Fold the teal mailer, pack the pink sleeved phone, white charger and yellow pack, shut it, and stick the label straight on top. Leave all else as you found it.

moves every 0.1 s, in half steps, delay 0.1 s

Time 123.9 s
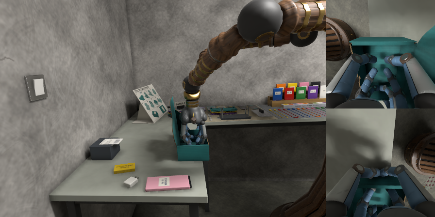C512 R533601515499600502564502423010t500487672i510497671m496517670r484505669e590478585 L528593478498600502423500436037t500528678i528500679m500472679r472500679e568477392

R514500527500502500500 L508454487499472498500t500499501i499500500m500501500r500501500e504472488
R514502533500504500500 L506480481499458498500t500498499i496500498m500504498r504500498
R513502529 L505494477499450498500t500496498i491500497m500508497r508500497
R509500518 L507502472499446496500t500501501i501500501m500498501r498500501e504504486
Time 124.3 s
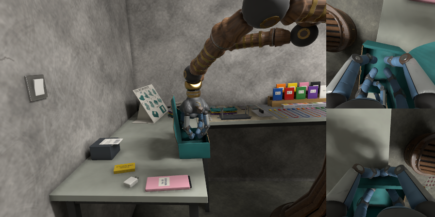C512 R536601521498600502562503422010t500487672i510497671m496517670r484505669e593477589 L530584475498600502441500419031t500526678i525500677m500475677r475500677e569469388

L509502471499444496500e503496490
R504500499 L510500473499446498500
Ri482502488 L508500476499450498500t500501500
L505500483499468498500
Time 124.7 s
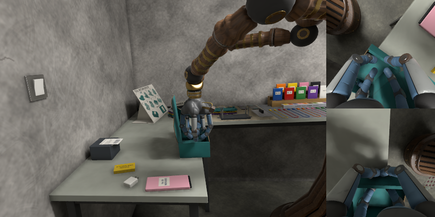C512 R536601522498600502562502422010t500487672i510497671m496517670r484505669e594477591 L531584469500600501479501402035t500527679i527500679m500473679r473500679e570467384

hold
hold
hold
hold
